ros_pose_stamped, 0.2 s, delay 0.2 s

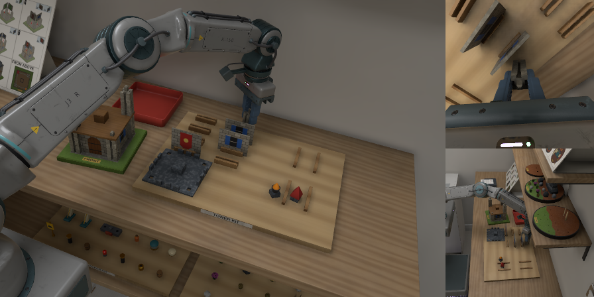R 718 -247 77, 0 0 -100, 62 78 0, 23. Camera -165 -442 685, 75 22 -63, 35 -93 9
pose: {position: {x: 0.7175, y: -0.2471, z: 0.0775}, orientation: {x: 0.330, y: 0.944, z: 0.000, w: 0.000}}
gripper: {position: 0.0232}

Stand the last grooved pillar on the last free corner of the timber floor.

pose: {position: {x: 0.7030, y: -0.2433, z: 0.1468}, orientation: {x: 0.318, y: 0.948, z: 0.000, w: 0.001}}
gripper: {position: 0.0003}
